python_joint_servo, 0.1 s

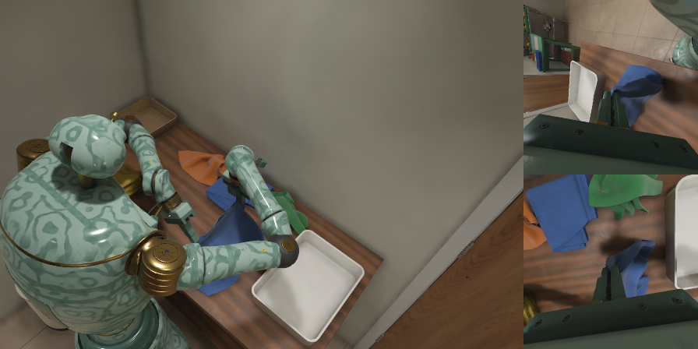R joints 80 37 -68 111 122 -130 -64, 469 -156 214, 11 -1 -99, 0 -100 1, 4. L joints 81 8 -89 128 74 -72 -37, 256 -148 214, 0 -68 -73, 0 73 -68, 3. Torso joints 319. Base. Camera -179 -615 1249, 57 34 -75, 61 -78 10
right.servo_j([1.402, 0.643, -1.188, 1.938, 2.125, -2.270, -1.120])
right.gripper.move(0.004)
left.servo_j([1.411, 0.146, -1.556, 2.242, 1.288, -1.264, -0.649])
left.gripper.move(0.003)
torso.move(0.319)
base.move(0.000, 0.000, 0.000)

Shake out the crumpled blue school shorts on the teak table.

right.servo_j([1.352, 0.553, -1.212, 1.903, 2.030, -2.243, -1.097])
right.gripper.move(0.006)
left.servo_j([1.371, 0.244, -1.599, 2.305, 1.251, -1.261, -0.681])
left.gripper.move(0.000)
